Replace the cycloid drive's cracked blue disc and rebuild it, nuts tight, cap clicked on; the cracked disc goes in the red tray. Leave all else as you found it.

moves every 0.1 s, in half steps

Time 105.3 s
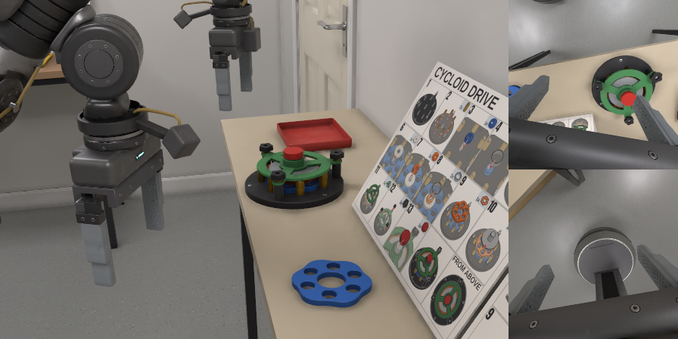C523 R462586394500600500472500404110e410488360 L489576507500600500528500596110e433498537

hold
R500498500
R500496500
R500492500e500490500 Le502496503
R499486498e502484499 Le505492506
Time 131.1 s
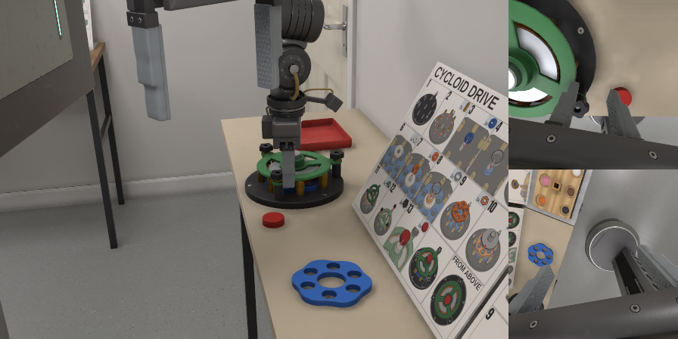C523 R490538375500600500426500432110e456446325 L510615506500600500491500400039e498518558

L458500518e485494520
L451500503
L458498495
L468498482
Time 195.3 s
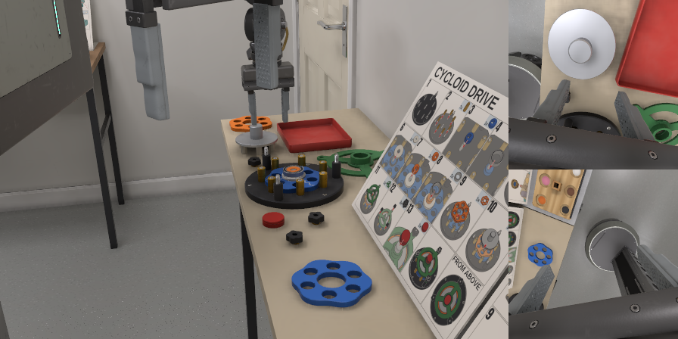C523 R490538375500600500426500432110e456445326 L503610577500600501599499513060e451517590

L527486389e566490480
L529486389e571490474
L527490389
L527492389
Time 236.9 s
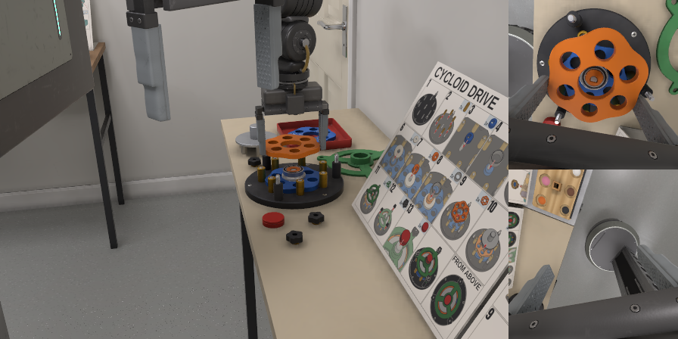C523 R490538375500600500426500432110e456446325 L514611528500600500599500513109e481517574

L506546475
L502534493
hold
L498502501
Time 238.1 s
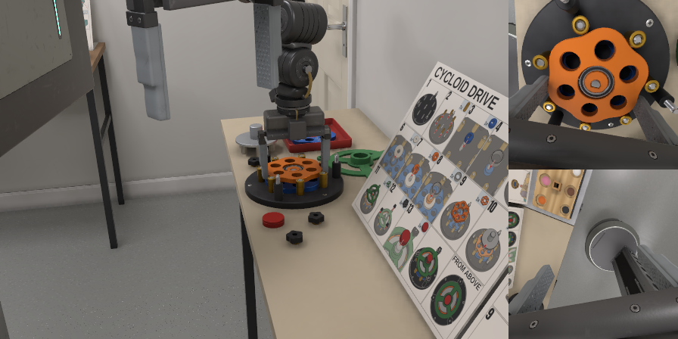C523 R490538375500600500426500432110e456446325 L514621526500600500599500512109e485523571

L500506500
hold
hold
hold
L500500500500500500510
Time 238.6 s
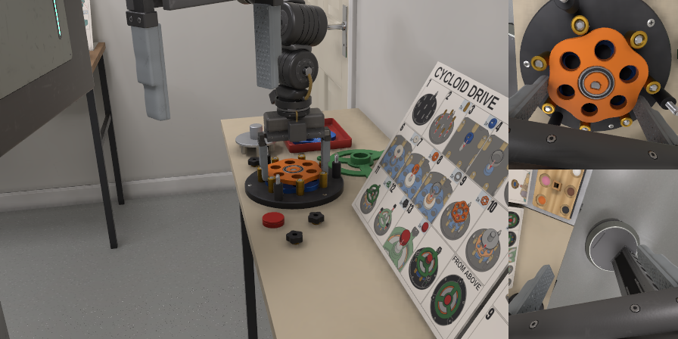C523 R490538375500600500426500432110e456446325 L514622526500600500599500512109e485523571

hold
L500490500
L500472500
L494460512500500500460
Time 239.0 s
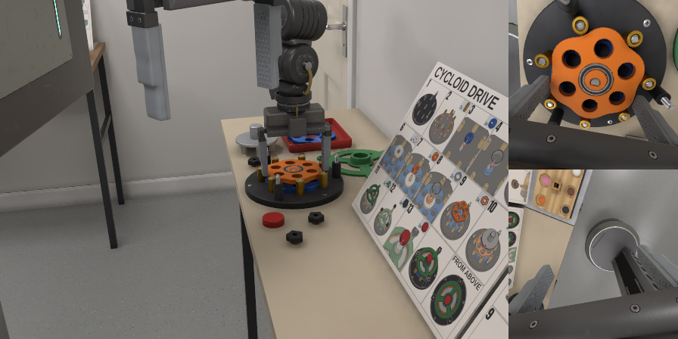C523 R490538375500600500426500432110e456446325 L514618527500600500599500512110e484522571

L486456534500500500460
L479462560500500500460e447474540
L474470582500500500460e431478548
L468482595500500500469e425484547
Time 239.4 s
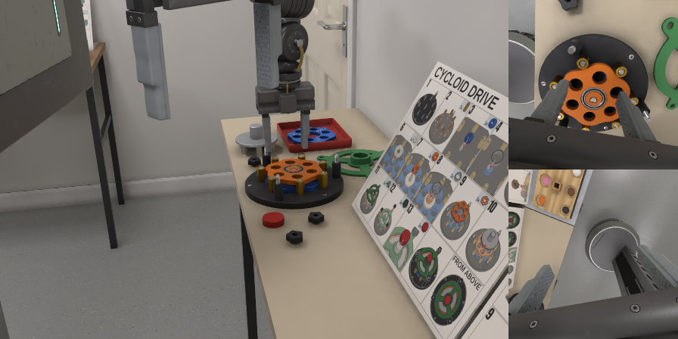C523 R490538375500600500426500432110e457445325 L511611538500600500599500512063e474517579

L465488600
L466490599
L465490600
L466490599
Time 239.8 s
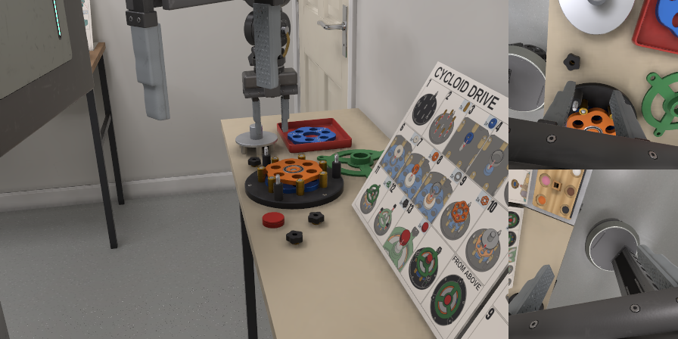C523 R490538375500600500426500432110e456446325 L503609562500600499599500512046e457516588

L465490600
L467496596
L470502591
L475512574
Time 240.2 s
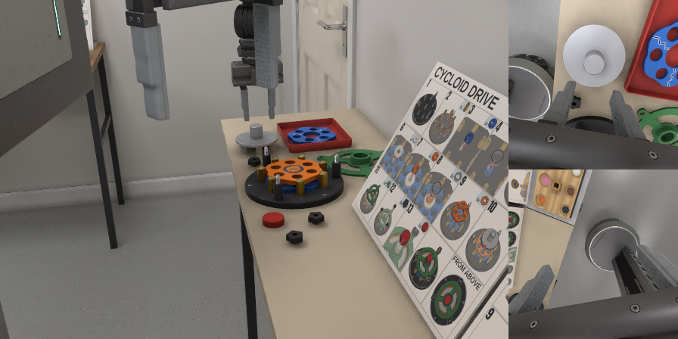C523 R490538375500600500426500432110e456446325 L497608581500600499599500512046e443516592

L485522548
L492522525
L497512510
hold
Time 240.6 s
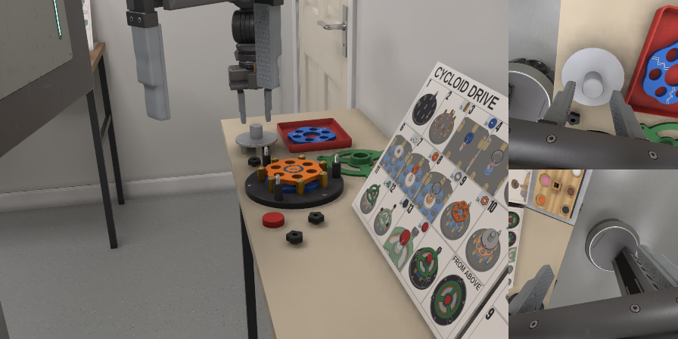C523 R490538375500600500426500432110e456446325 L495612587500600499599500512046e441517593

hold
hold
hold
L500512497
L500522497
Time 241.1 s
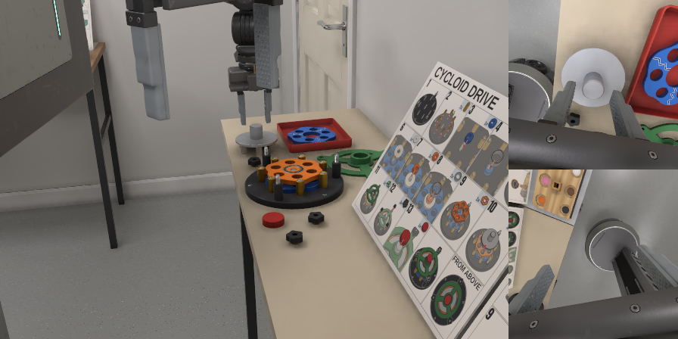C523 R490538375500600500426500432110e456446325 L495614586500600500599500512046e441517592

L500526500
L500524500
L500522500
L500516500
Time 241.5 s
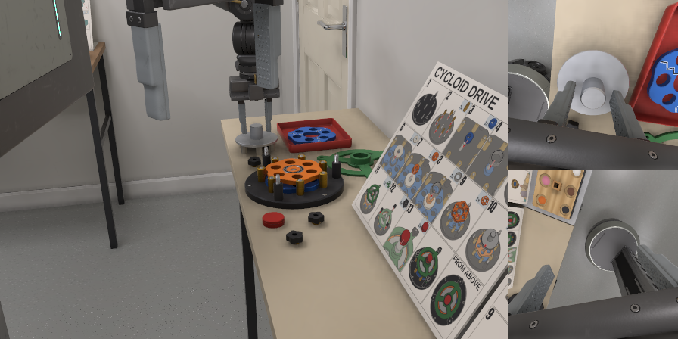C523 R490538375500600500426500432110e456446325 L495619586500600500599500512046e443518592

L500508500
hold
hold
L499500498500500500460
L499500498500500500460
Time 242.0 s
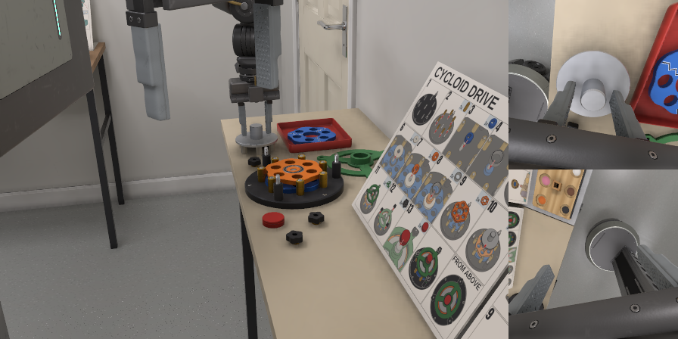C523 R490538375500600500426500432110e456446325 L495619586500600500599500512043e444518592

L500500500500500500460
L500498500500500500465
hold
hold
L500496500
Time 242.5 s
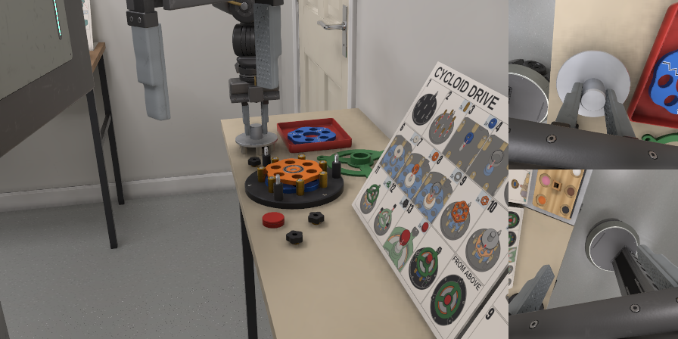C523 R490538375500600500426500432110e456446325 L495619586500600500599500512029e444518592

L500486500
L502472496
L504454486
L510438474
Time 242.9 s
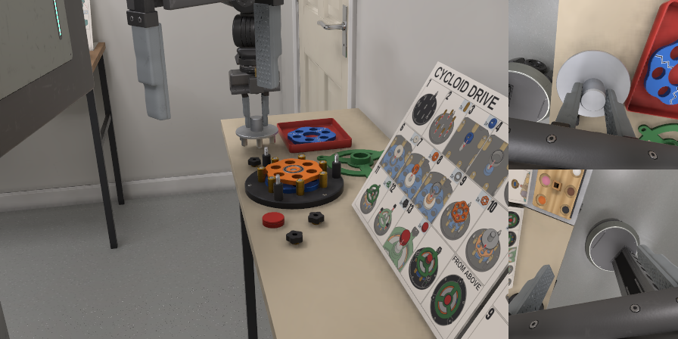C523 R490538375500600500426500432110e456446325 L496613585500600500599500512029e442517592

L517434451
L524440427
L530454412
L533466404e558490487
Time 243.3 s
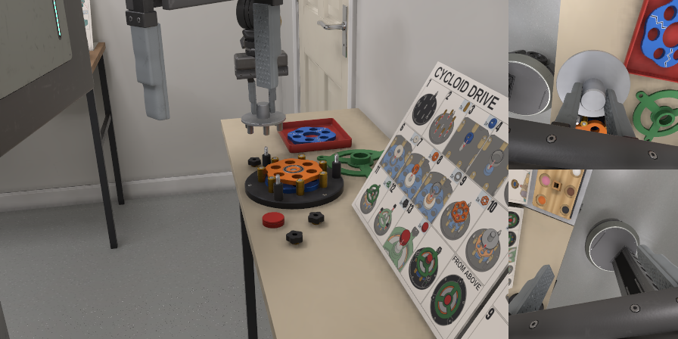C523 R490538375500600500426500432110e456446326 L501601569500600500599500512029e446516591

Re501498502 L535472400e571484479
L534476401
L534476401
Re498500501 L532478403e582470462
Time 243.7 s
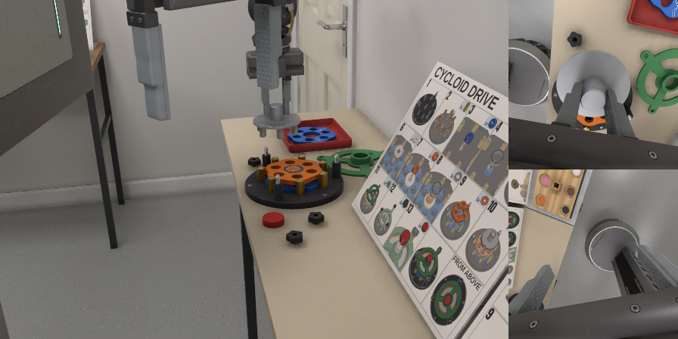C523 R490538375500600500426500432110e456445326 L508597548500600500599500512029e461513586

L533488404e586462454
L531504411
L523530430
L517550453
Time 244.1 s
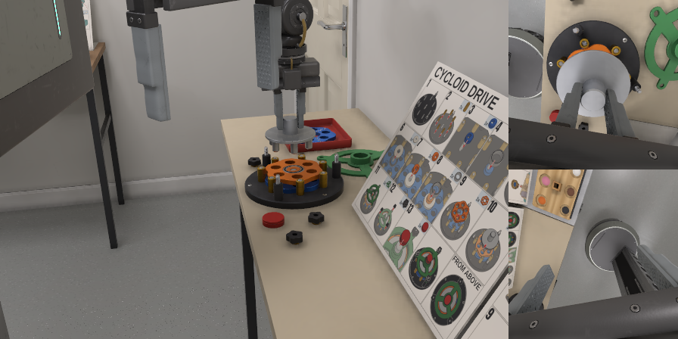C523 R490538375500600500426500432110e456445326 L513598533500600500599500512029e478509577

L508552478
L502540493
L499520498
hold
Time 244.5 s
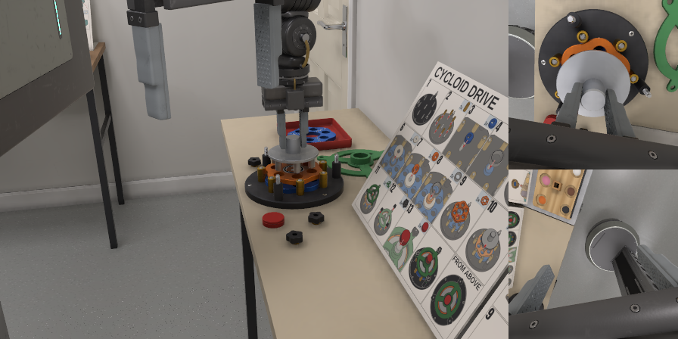C523 R490538375500600500426500432110e456445326 L514607530500600500599500512029e481513574

hold
hold
hold
hold
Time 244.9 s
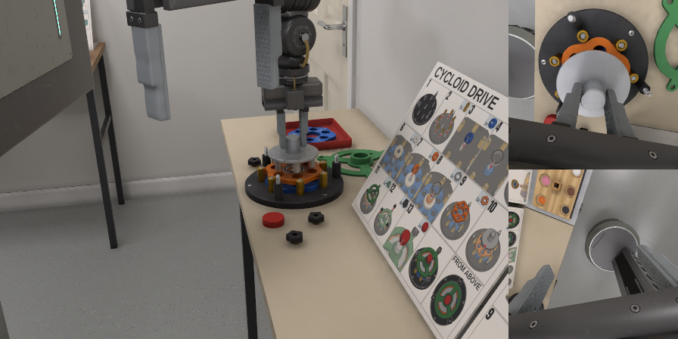C523 R490538375500600500426500432110e456445326 L514607530500600500599500512029e481513574

L500508500
L500518497
L500522497
L500522500
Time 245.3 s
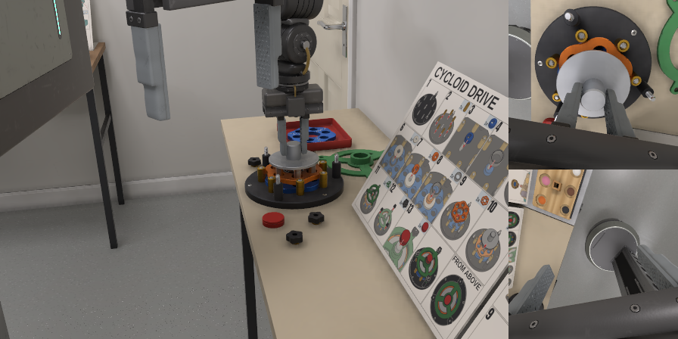C523 R490538375500600500426500432110e456445326 L514611529500600500599500512029e482515573

L500520500
L499518498
L500512500
L500508500
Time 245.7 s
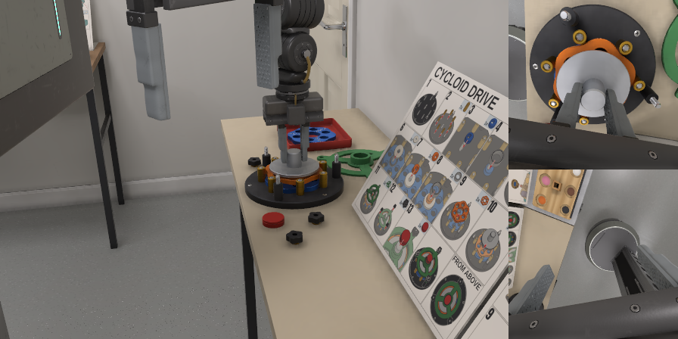C523 R490538375500600500426500432110e456445326 L514615529500600500599500512029e483517573

L499506498
hold
hold
L498500501500500500517
hold
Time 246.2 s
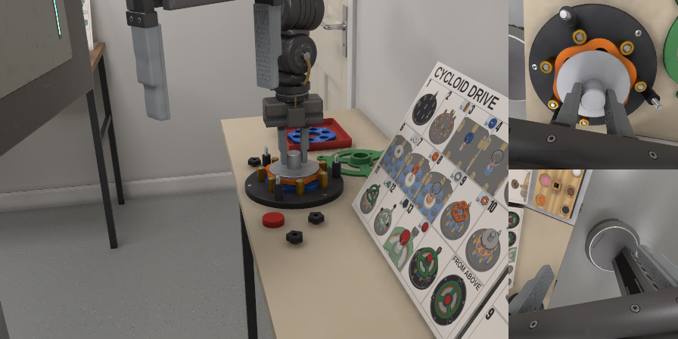C523 R490538375500600500426500432110e456445326 L514615529500600500599500512029e483517573

hold
hold
L500496500
L500480500e503482500
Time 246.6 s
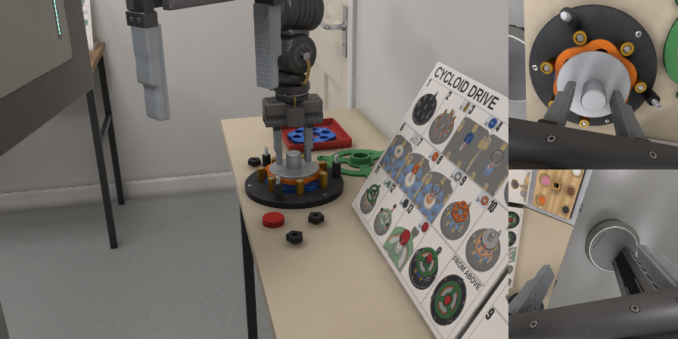C523 R490538375500600500426500432110e456445326 L514615530500600500599500512046e483517573

L502464499e500478503
L511454507e493476503
L522454518500500500512
L546474535
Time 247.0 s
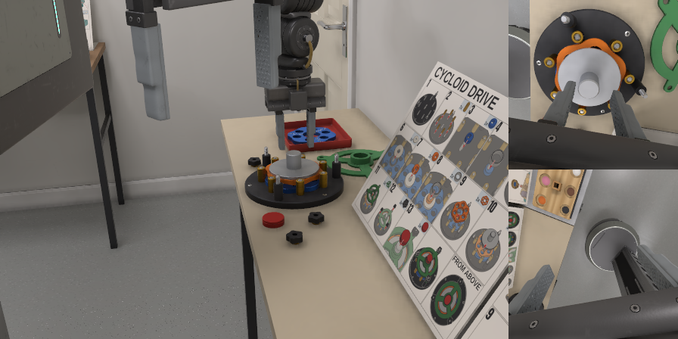C523 R490538375500600500426500432110e456445326 L516607531500600500599500512046e482512574

L567496552
L579518560
L584528563
L584532563
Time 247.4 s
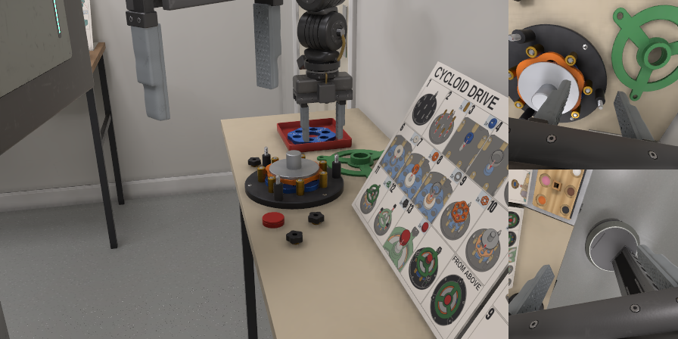C523 R490538375500600500426500432110e456445326 L532609542500600499599500512058e485513571

L583534562
L576538557
L568542550
L550542537
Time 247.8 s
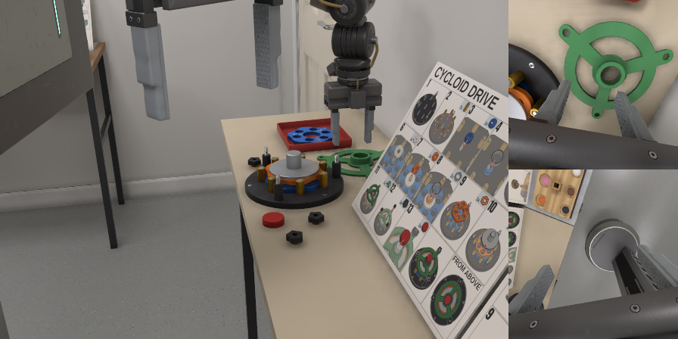C523 R490538375500600500426500432110e456445326 L546615553500600499599501512058e494519561

L530538522
L512524508
hold
L500500500502500499500
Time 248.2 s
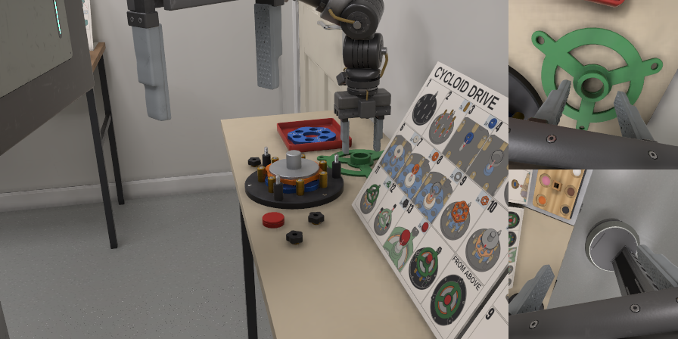C523 R490538375500600500426500432110e456445326 L552622557500600499599500512058e498523557

hold
L500502500
L498512501
L498524501
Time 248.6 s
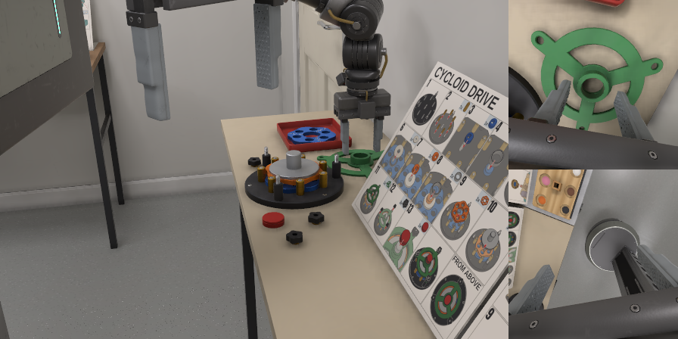C523 R490538375500600500426500432110e456445326 L552623557500600500599500512058e498523557

L498526501
L500520500
hold
L500504497
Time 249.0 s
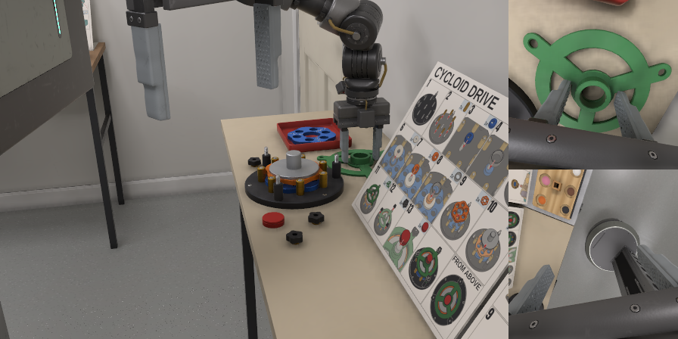C523 R490538375500600500426500432110e456445326 L552627557500600500599500512058e498526555

hold
L500500500500500500460
L500498500500500500460
L500498500500500500460
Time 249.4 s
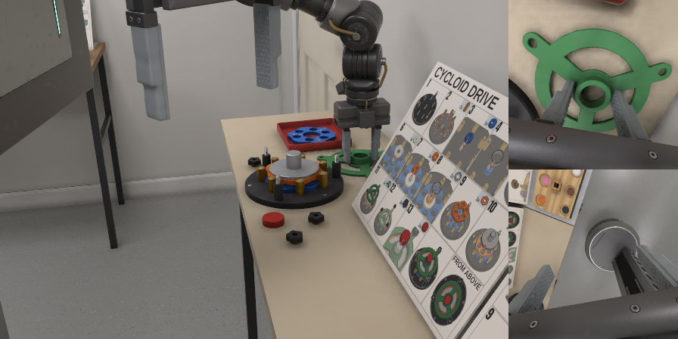C523 R490538375500600500426500432110e456445326 L552627557500600500599500512044e498526555

L500500500500500500460
L500500500500500500490
L499500498500500500490
L500492500500502500490
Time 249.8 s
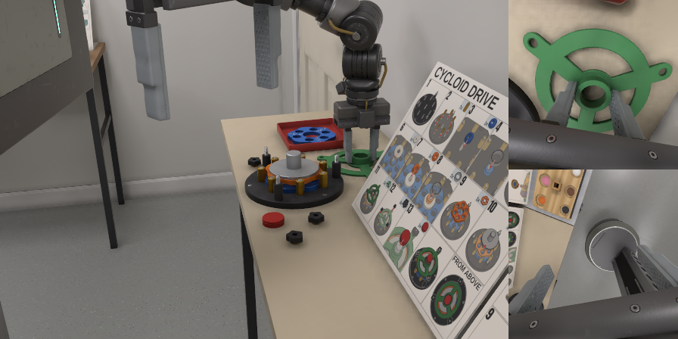C523 R490538375500600500426500432110e456445326 L552627557500600500599500511043e498526555

L500480500500506500500e499478506
L497462500500512500500
L493442498500516500500
L488424492500518500500
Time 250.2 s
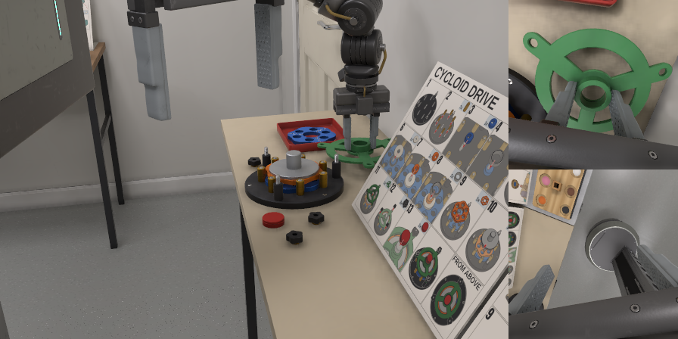C523 R490538375500600500426500432110e456446326 L551618557501600500600499502043e497520558

L478412482500518500500
L461416470500518500500
L442432457500518503500
L428458448500520503500
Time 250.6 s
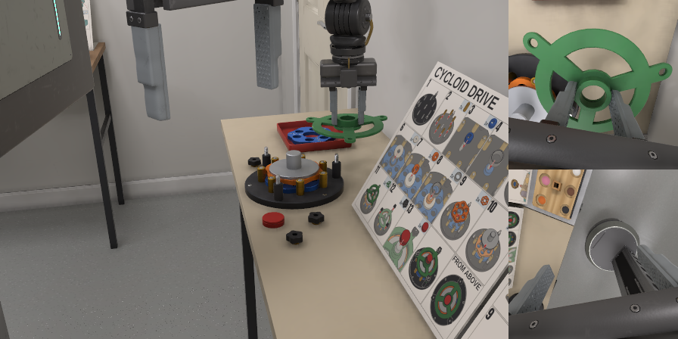C523 R490538375500600500426500432110e456446326 L542602550500600500599500489043e490509566

L420482441498520501500e461484534
L416498437498518501500e469492525
L415504435498518501500
L420508438500518503500
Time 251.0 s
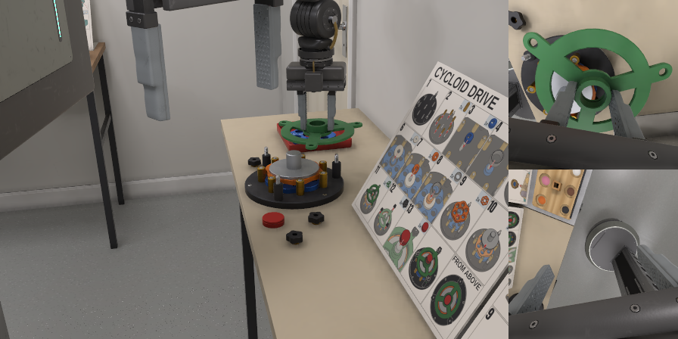C523 R490538375500600500426500432110e456446326 L524602537501600500597499475043e483507573

L428514445498518501500
L446522458498518501500
L464528475500518500500
L482522487500514500500
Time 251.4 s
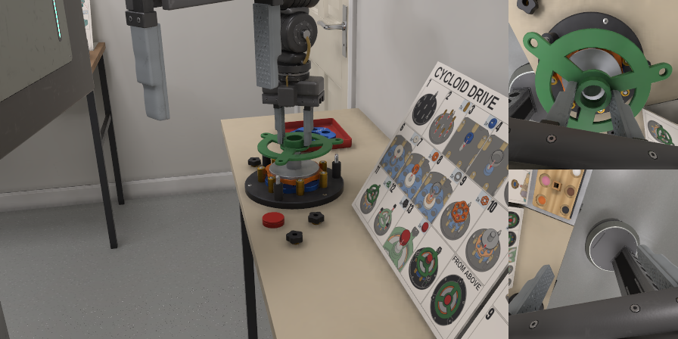C523 R490538375500600500426500432110e456446326 L515606530500600500593500464043e482510573

L493510495
hold
hold
hold
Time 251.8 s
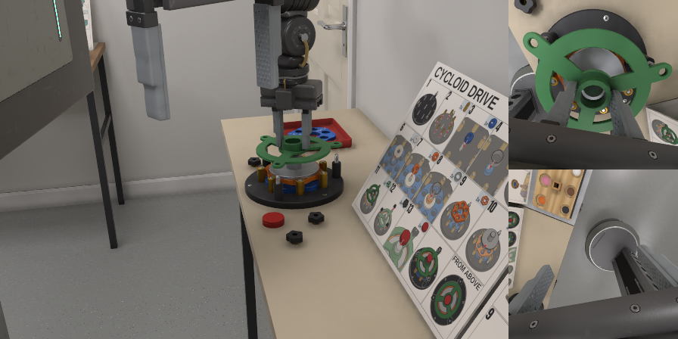C523 R490538375500600500426500432110e456446326 L514607530501600500592499461043e482511573

L500510500
L500522500501502502500
L500526500
L500522500500500500500
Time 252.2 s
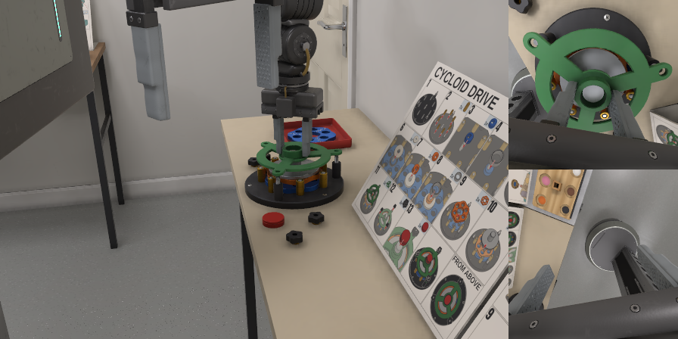C523 R490538375500600500426500432110e456446326 L514612530500600500592500460043e483512572

L500520500
L498518501
L498516501
L500512500
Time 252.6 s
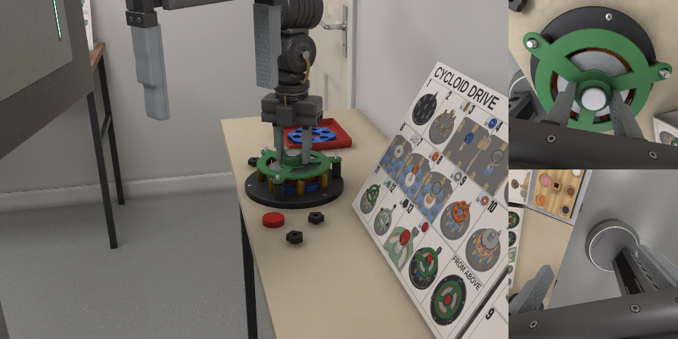C523 R490538375500600500426500432110e456446326 L514615530500600500592500461043e484515572

hold
hold
hold
L500500500500500500515
hold
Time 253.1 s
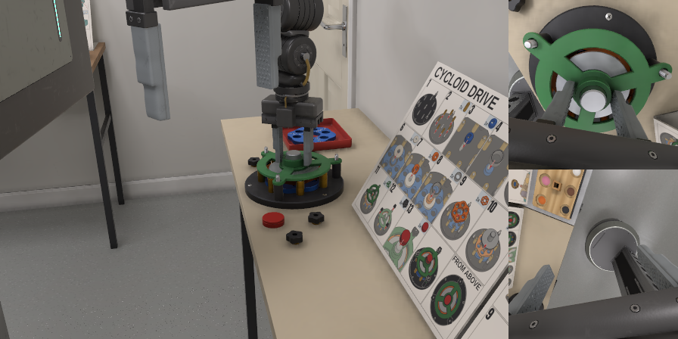C523 R490538375500600500426500432110e456446326 L514616530500600500592500461049e484515572

hold
hold
L499500498500488500500
L499500498500466500500e503498498
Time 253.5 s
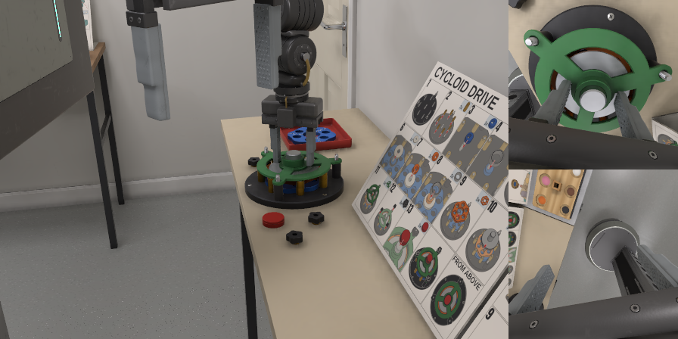C523 R490538375500600500426500432110e456446326 L514616530500600500593500464058e484515572

L500500500500448500500
L500500500500444500500
L498490501500446500500
L498468501500452500500
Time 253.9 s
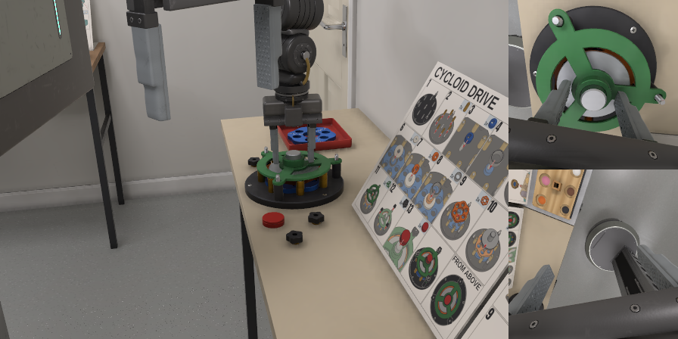C523 R490538375500600500426500432110e456445326 L514614530500600500600500506058e483515572

L492456512500458500484
L478452533500462500500
L459464558500462500500
L447484578500460500500
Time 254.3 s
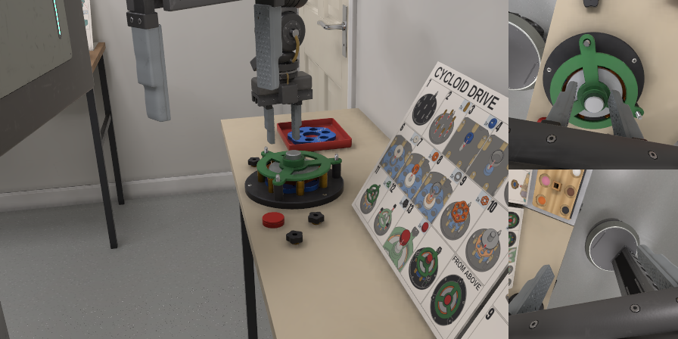C523 R490538375500600500426500432110e456445326 L508606538501600500594499534042e474512579

L440504589500460500500
L438520593500460500500
L447540578500462500500
L457562562500460500500
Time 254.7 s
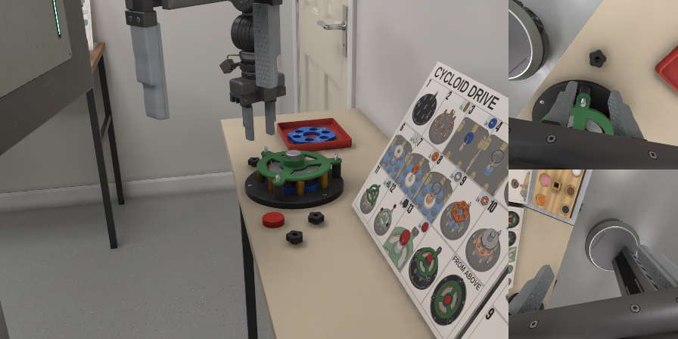C523 R490538375500600500426500432110e456445326 L497612556501600500580500560042e455515589

L473568540501460502500
L486560521501460502500
L497540505500470500500
L498518501
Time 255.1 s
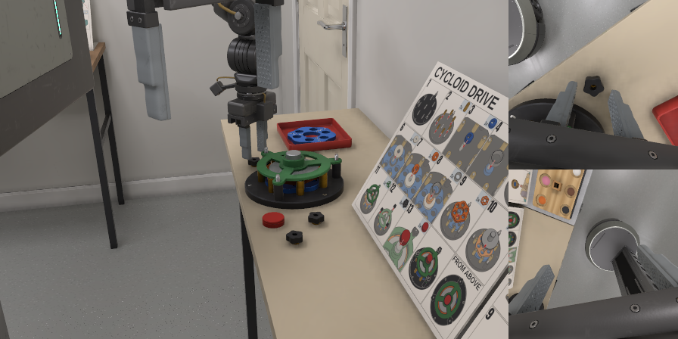C523 R490538375500600500426500432110e456445326 L494623560500600500563500578042e453519589

L500504500499496498500
hold
L499498498500500500500
hold
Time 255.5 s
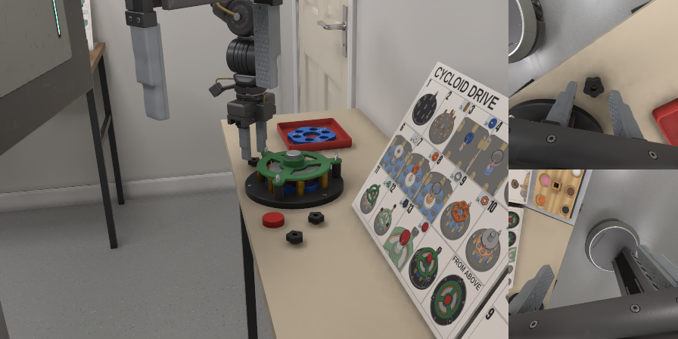C523 R490538375500600500426500432110e456445326 L494623560500600500562500578042e453519589

hold
L501514502
L500526503500502500500
L498526501
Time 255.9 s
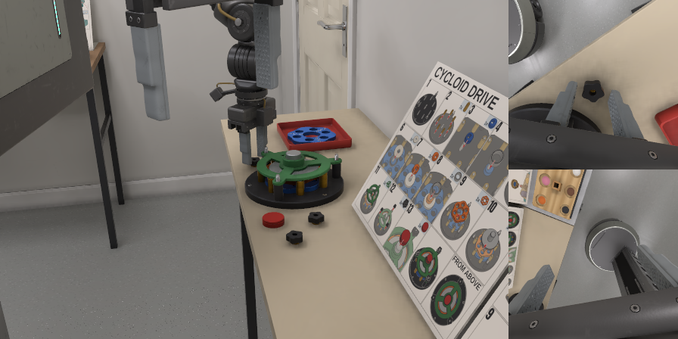C523 R490538375500600500426500432110e456445326 L494626561500600500563500578042e454520589

L500520500
L500512500
hold
hold
L498498501500500500460
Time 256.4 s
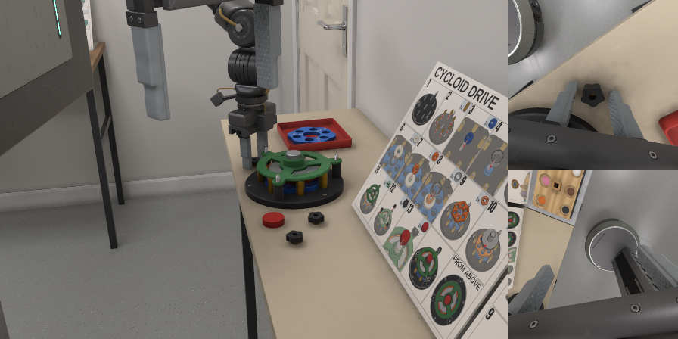C523 R490538375500600500426500432110e456445326 L494629561500600500563500578042e455520588

L498500501500500500460
L500500500500500500460
L500500500500500500465
hold
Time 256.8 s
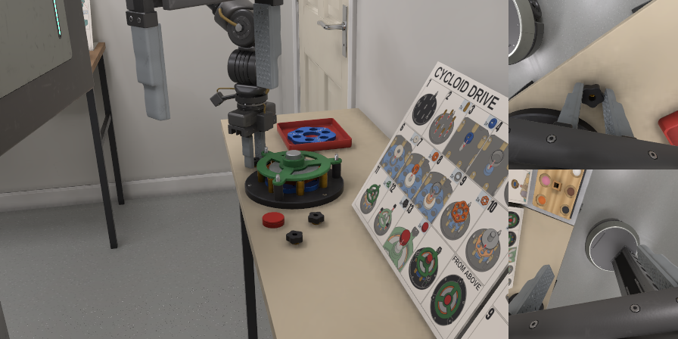C523 R490538375500600500426500432110e456445326 L494629561500600500563500578026e455520588

hold
L499498498500498500500
L499486498500484500500
L502472499500468500500
L502450496500460500500
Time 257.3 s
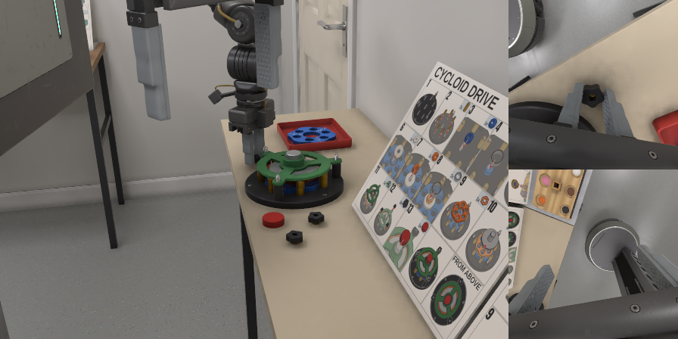C523 R490538375500600500426500432110e456445326 L494626561500600500554500584026e454520589

L505434491500460500500
L513424474500460500500
L520426458501460502500
L526450449501462502500e544482488
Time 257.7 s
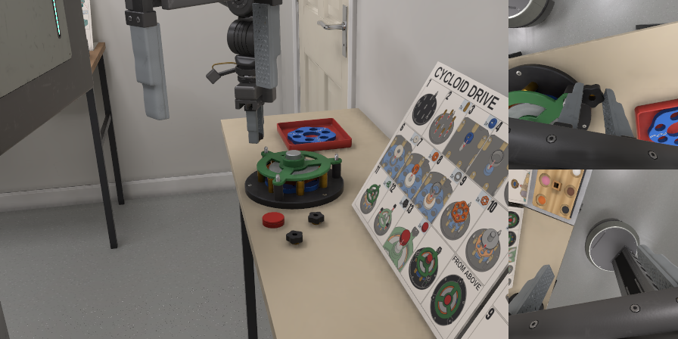C523 R490538375500600500426500432110e456445326 L496611556501600500527500596026e453517589

L529478446501462502500e555486482
L522506460498460501500e549494484
L511524478498456501500
L504520492499438498500
